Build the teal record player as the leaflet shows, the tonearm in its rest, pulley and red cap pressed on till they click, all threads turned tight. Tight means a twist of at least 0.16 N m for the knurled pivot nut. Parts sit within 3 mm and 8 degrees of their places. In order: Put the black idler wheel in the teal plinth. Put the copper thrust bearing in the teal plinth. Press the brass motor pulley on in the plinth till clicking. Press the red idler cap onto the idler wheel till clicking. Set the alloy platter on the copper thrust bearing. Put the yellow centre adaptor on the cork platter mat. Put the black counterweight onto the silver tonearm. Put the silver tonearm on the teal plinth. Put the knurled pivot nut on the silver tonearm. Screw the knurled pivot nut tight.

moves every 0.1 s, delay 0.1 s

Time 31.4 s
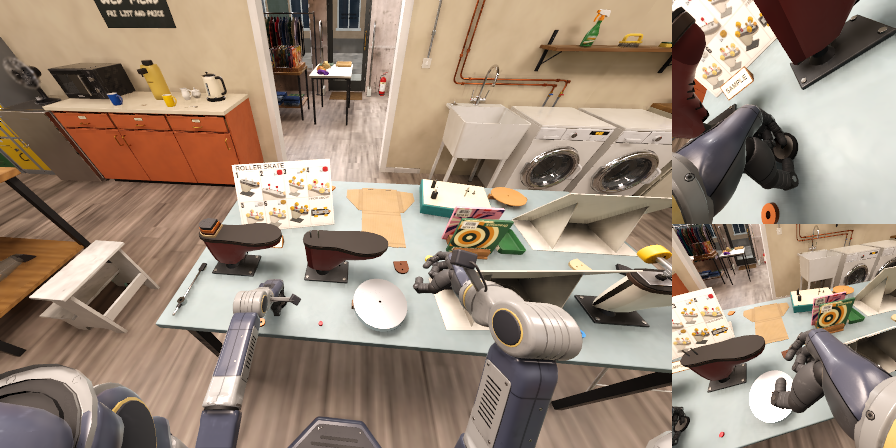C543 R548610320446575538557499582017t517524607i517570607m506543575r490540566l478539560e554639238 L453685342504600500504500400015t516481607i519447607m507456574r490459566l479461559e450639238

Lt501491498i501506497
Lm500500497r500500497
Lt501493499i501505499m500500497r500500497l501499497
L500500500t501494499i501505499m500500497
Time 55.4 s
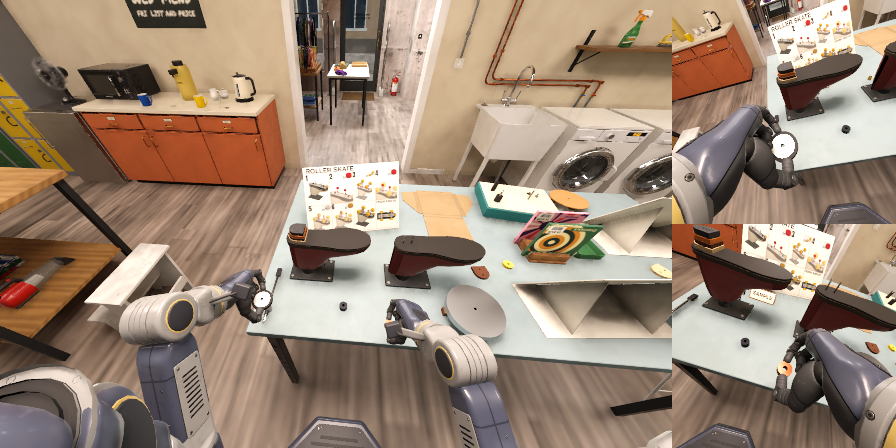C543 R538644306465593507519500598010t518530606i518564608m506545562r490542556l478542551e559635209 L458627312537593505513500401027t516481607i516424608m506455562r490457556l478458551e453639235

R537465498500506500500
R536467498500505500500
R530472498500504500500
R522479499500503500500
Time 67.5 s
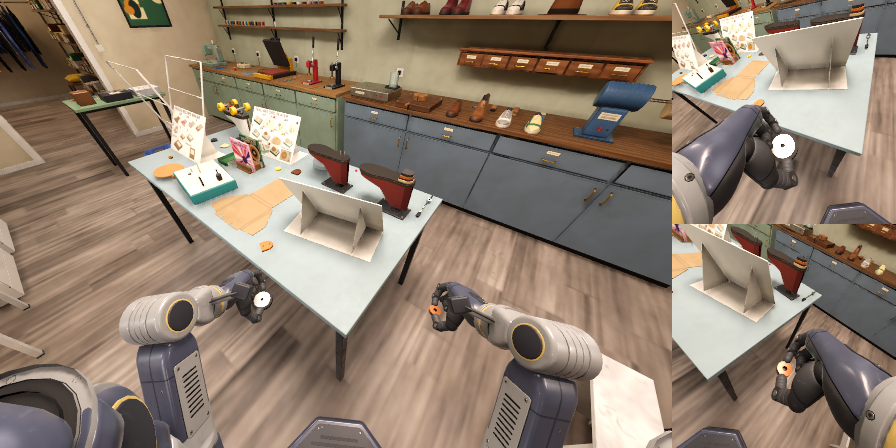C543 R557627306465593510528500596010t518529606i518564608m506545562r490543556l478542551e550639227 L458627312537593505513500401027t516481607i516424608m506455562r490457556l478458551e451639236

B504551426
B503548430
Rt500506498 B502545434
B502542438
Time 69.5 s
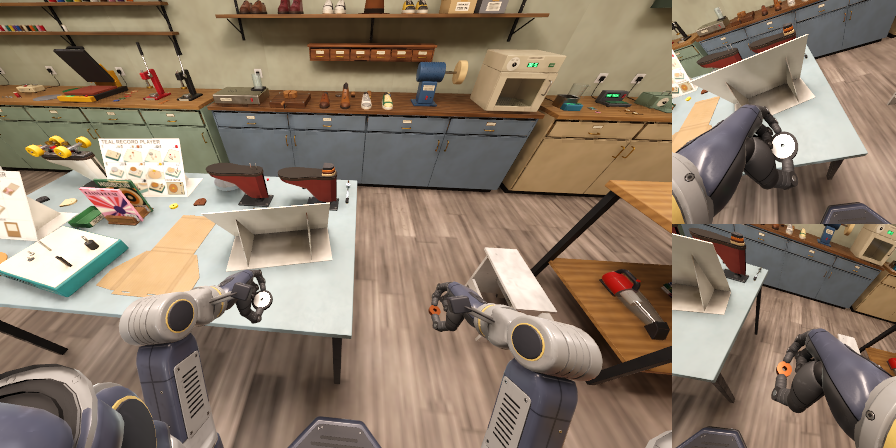C543 R556627306465593510528500596010t518529607i518563608m506545562r490543556l478542551e551639228 L458627312536593505513500401027t516481607i516424608m506455562r490457556l478458551e451639235

B501529500
B501533500
B502537500
B502541500
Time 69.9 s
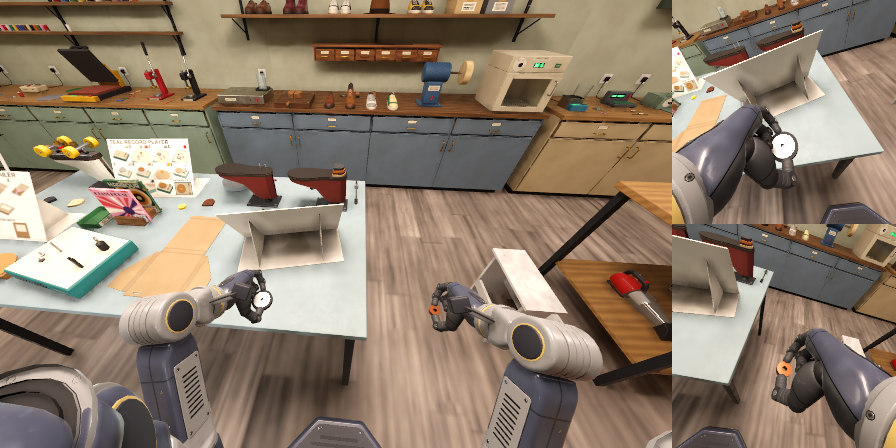C543 R556627306465593510528500596010t518529607i518563608m506545562r490543556l478542551e550639228 L458627312536593505513500401027t516481607i516424608m506455562r490457556l478458551e450639235

B502544500
B502547500
B502550500
B502554500
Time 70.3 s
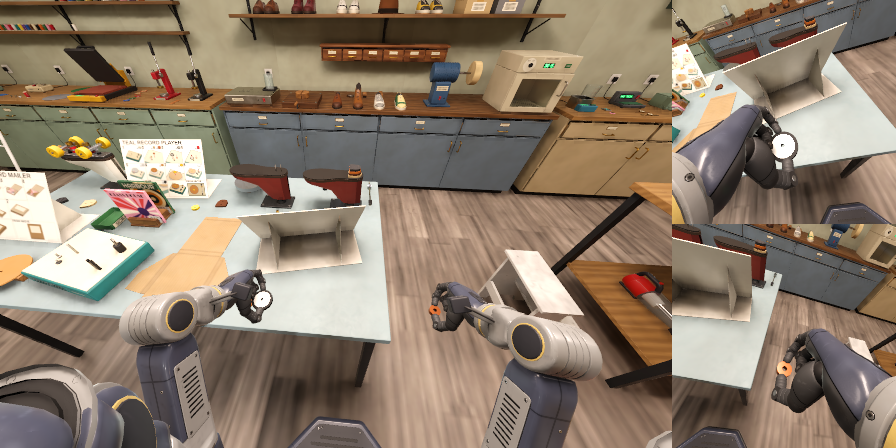C543 R557627306465593510528500596010t518529607i518563608m506545562r490543556l478542551e550639228 L458627312536593505513500401027t516481607i516424608m506455562r490457556l478458551e450639235

B502557500
B503559500
B503561500
B503564500
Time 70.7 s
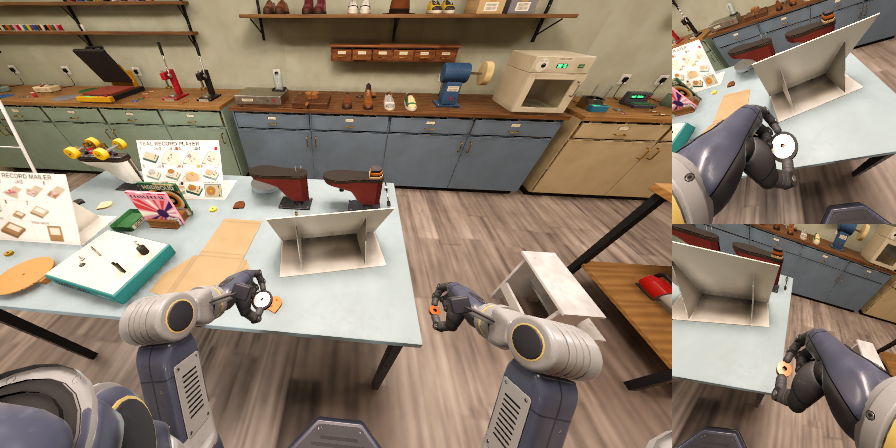C543 R557627306465593510528500596010t518529607i518563608m506545562r490543556l478542551e550639229 L458627312536593505514500401027t516481607i516424608m506455562r490457556l478458551e450639235

B503566500
B503567500
B503569500
B503570500
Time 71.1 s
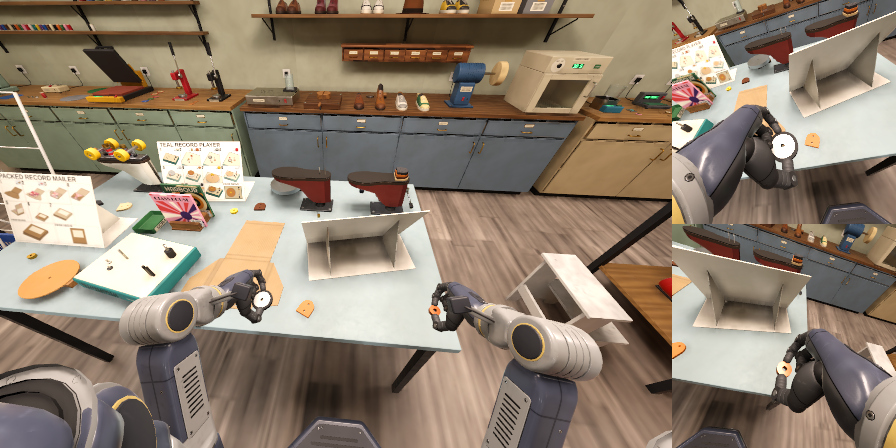C543 R557627306465593510528500596010t518529607i518563608m506545562r490543556l478542551e549639228 L458627312537593505513500401027t516481607i516424608m506455562r490457556l478458551e449639235

B503571500
B503572500
B503573500
B504573500
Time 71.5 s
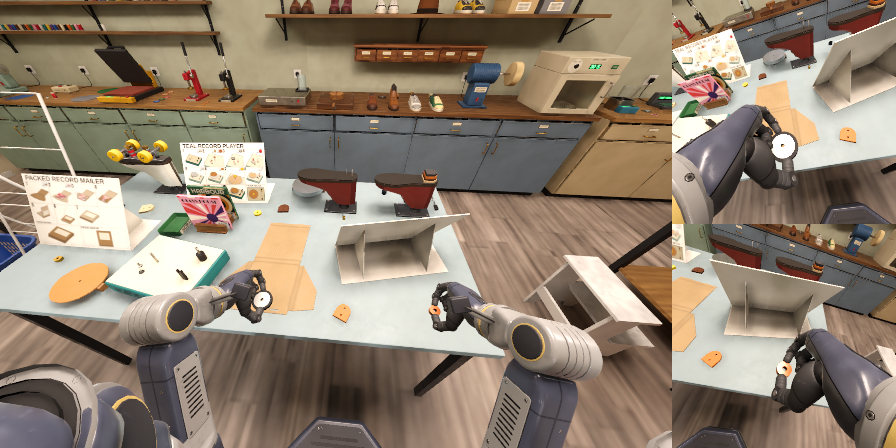C543 R557627306465593510528500596010t518529607i518563608m506545562r490543556l478542551e549639228 L458627312537593505513500401027t516481607i516424608m506455562r490457556l478458551e449639235

B504573500
B503573500
B503572500
B503571500
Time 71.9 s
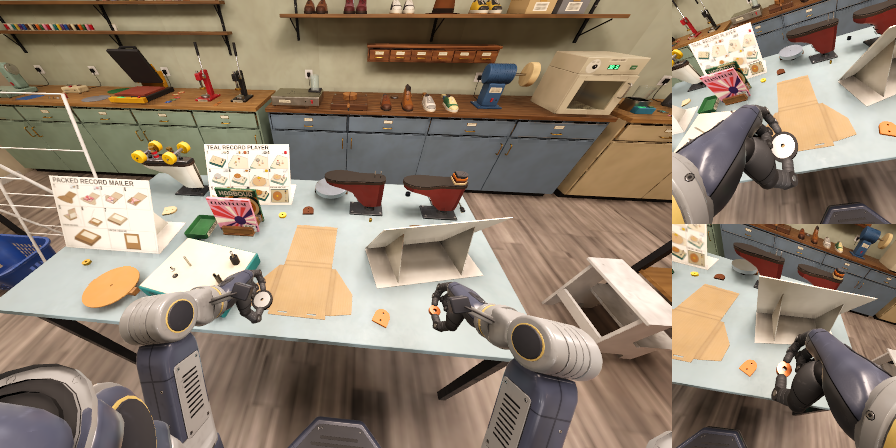C543 R557627306465593510528500596010t518529607i518563608m506545562r490543556l478542551e549639228 L458627312537593505513500401027t516481607i516424608m506455562r490457556l478458551e449639235

B503570500
B503569500
B503568500
B503566500
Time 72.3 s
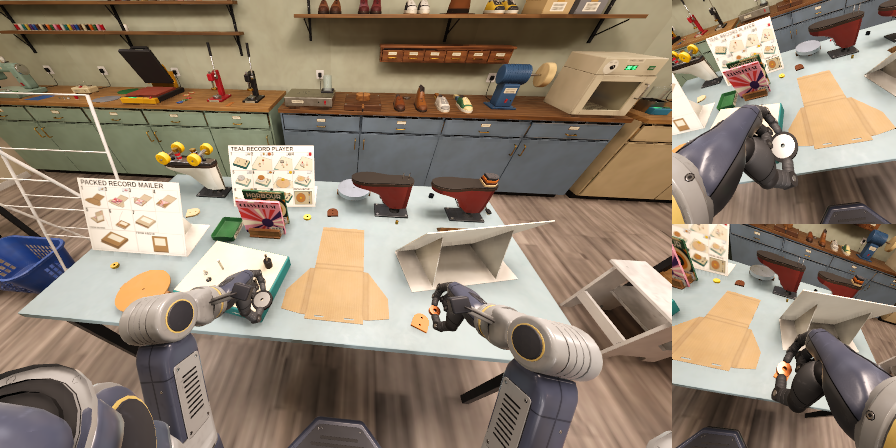C543 R557627306466593510528500596010t518529607i518563608m506545562r490543556l478542551e550639229 L458627312537593505513500401027t516481607i516424608m506455562r490457556l478458551e450639235

B503564500
B503562500
B503560499
B503557499
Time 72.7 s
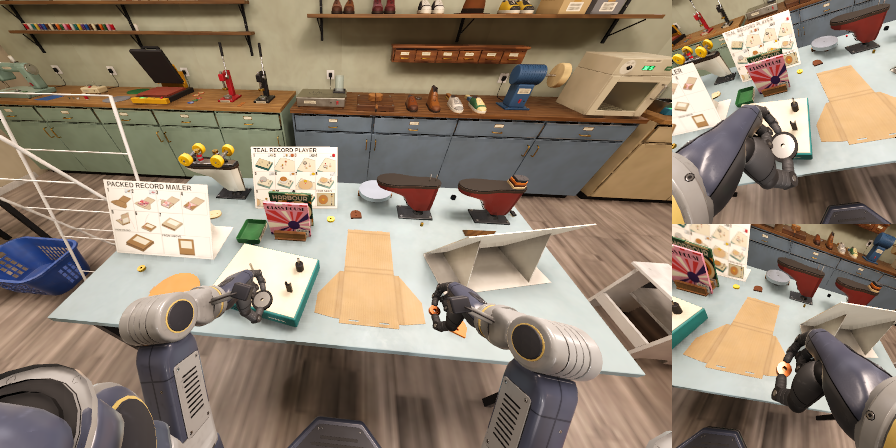C543 R557627306466593510528500596010t518529607i518563608m506545562r490543556l478542551e550639228 L458627312537593505513500401027t516481607i516424608m506455562r490457556l478458551e450639235

B502554500
B502551500
B502548500
B502544500
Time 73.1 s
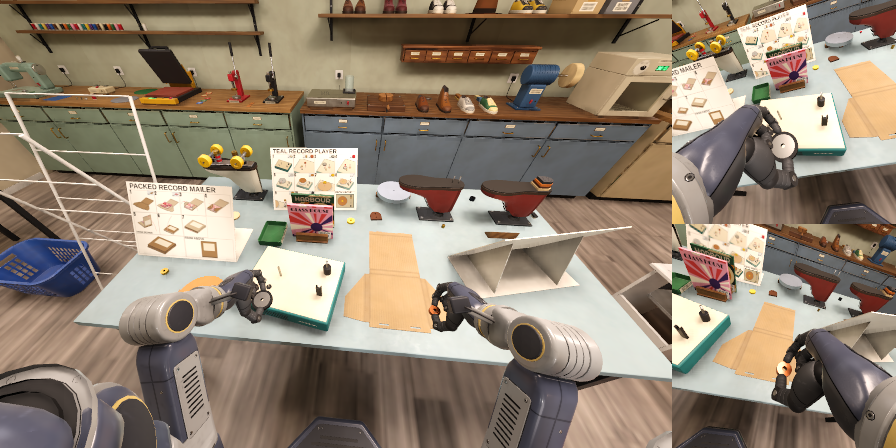C543 R557627306466593510528500596010t518529607i518563608m506545562r490543556l478542551e551639228 L458627312537593505513500401027t516481607i516424608m506455562r490457556l478458551e451639235

Rt500507496 B502541500
B502537500
B501534500
B501530500
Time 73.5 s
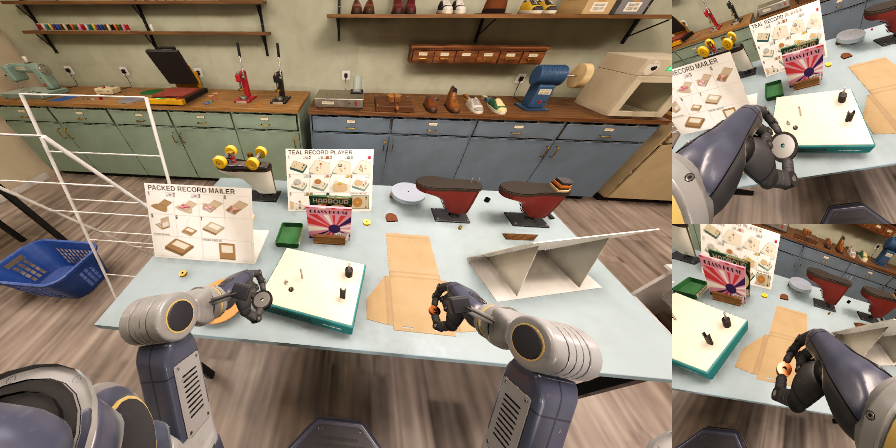C543 R557627306466593510528500596010t518529607i518564608m506545562r490543556l478542551e552639228 L458627312537593505513500401027t516481607i516424608m506455562r490457556l478458551e452639234

B501526500
B501521500
B501517500
B501513500
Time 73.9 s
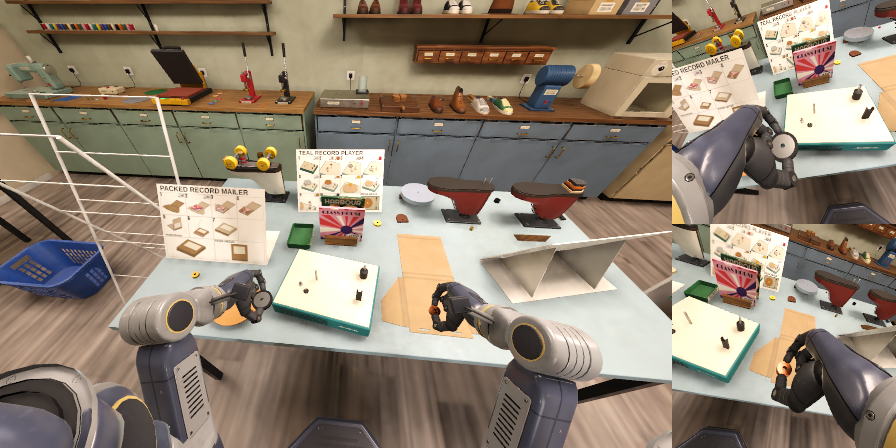C543 R557627306466593510528500596010t518529607i518564608m506545562r490543556l478542551e554639228 L458627312537593505513500401027t516481607i516424608m506455562r490457556l478458551e454639234

B500509500
B500505500
hold
hold
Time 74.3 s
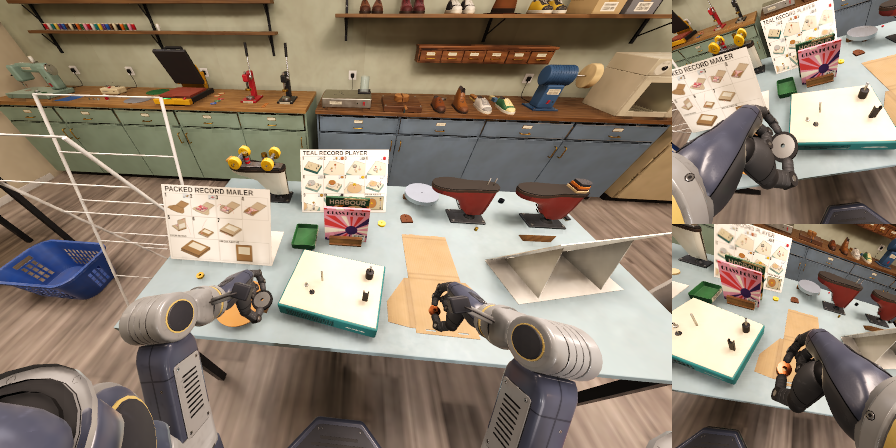C543 R557627306466593510528500596010t518529607i518564608m506545562r490543556l478542551e554639228 L458627312537593505513500401027t516481607i516424608m506455562r490457556l478458551e454639234

hold
hold
hold
Lt501492498i501509497
